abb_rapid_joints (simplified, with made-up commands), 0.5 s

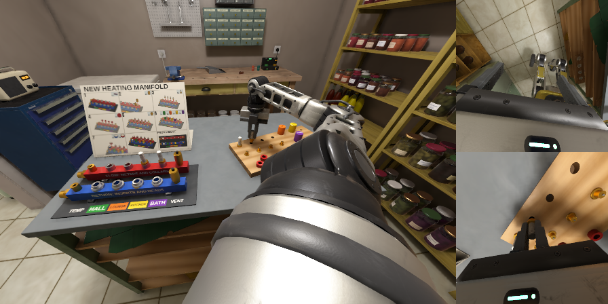R joints -51 72 61 83 -102 97 56, 257 -637 66, 0 0 -100, -98 -21 0, 13. L joints -7 128 38 115 136 -95 43, 305 264 319, 0 0 -100, 0 -100 0, 110. Torso joints 382. Base. Head -62 38. Camera 80 -76 428, 37 -69 -62, -88 -47 0
T_ROB_R: MoveAbsJ [-50.6,72.2,61.0,83.4,-102.2,97.2,55.9], v10, fine, tool0;
T_ROB_R: g_MoveTo 13.3;
T_ROB_L: MoveAbsJ [-6.6,127.9,38.2,115.4,136.3,-95.4,43.2], v10, fine, tool0;
T_ROB_L: g_MoveTo 110.0;
Set_torso [382.5];
Set_base [0.0,0.0,0.0];
Set_head [-61.9,38.3];

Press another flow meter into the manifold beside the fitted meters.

T_ROB_R: MoveAbsJ [-47.4,78.5,64.0,88.9,-98.4,105.5,66.2], v200, fine, tool0;
T_ROB_R: g_MoveTo 7.8;
T_ROB_L: MoveAbsJ [-6.6,127.9,38.1,115.4,136.3,-95.4,43.2], v10, fine, tool0;
